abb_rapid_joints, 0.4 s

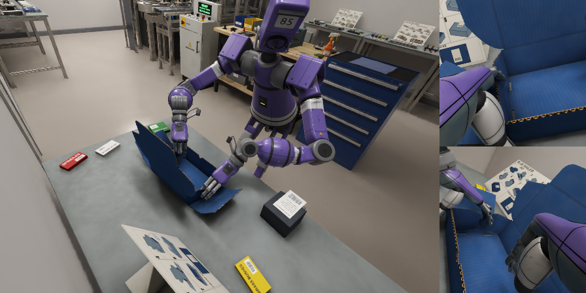R joints 71 35 -46 102 56 -54 1, 570 -48 102, 17 22 -96, 68 68 27, 0, tips 21 44 80, 17 47 124, 6 43 75, -10 40 66. L joints 66 43 -56 108 26 -60 74, 548 102 27, 9 -36 -93, -99 -13 -4, 96, tips 15 36 106, 21 -129 108, 5 -134 106, -13 -131 104. Torso joints 411. Base. Camera 1041 478 739, -63 -45 -63, -65 76 10
T_ROB_R: MoveAbsJ [70.8,35.5,-45.7,101.7,56.2,-54.2,1.2], vmax, fine, tool0;
T_ROB_R: g_MoveTo 0.0;
T_ROB_R: Set_thumb [20.9,44.2,80.4];
T_ROB_R: Set_index [17.4,47.1,124.3];
T_ROB_R: Set_middle [6.1,43.5,74.5];
T_ROB_R: Set_ring [-10.0,40.1,66.2];
T_ROB_L: MoveAbsJ [65.9,42.9,-56.4,108.4,26.5,-59.5,73.5], vmax, fine, tool0;
T_ROB_L: g_MoveTo 96.0;
T_ROB_L: Set_thumb [14.7,36.4,105.9];
T_ROB_L: Set_index [21.1,-128.6,108.2];
T_ROB_L: Set_middle [5.1,-133.6,106.2];
T_ROB_L: Set_ring [-12.7,-130.9,104.3];
Set_torso [411.5];
Set_base [0.0,0.0,0.0];

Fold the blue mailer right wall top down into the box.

T_ROB_R: MoveAbsJ [67.3,29.3,-49.6,89.4,54.0,-46.5,-5.5], vmax, fine, tool0;
T_ROB_R: Set_thumb [20.9,44.3,80.8];
T_ROB_R: Set_index [17.2,47.9,125.3];
T_ROB_R: Set_middle [6.1,43.5,74.6];
T_ROB_R: Set_ring [-10.0,40.2,66.3];
T_ROB_L: MoveAbsJ [66.1,42.8,-56.5,107.9,27.6,-59.4,73.1], vmax, fine, tool0;
T_ROB_L: Set_thumb [15.2,36.3,106.0];
T_ROB_L: Set_index [18.6,-132.1,104.9];
T_ROB_L: Set_middle [7.0,-121.3,112.5];
T_ROB_L: Set_ring [-12.6,-130.4,104.1];
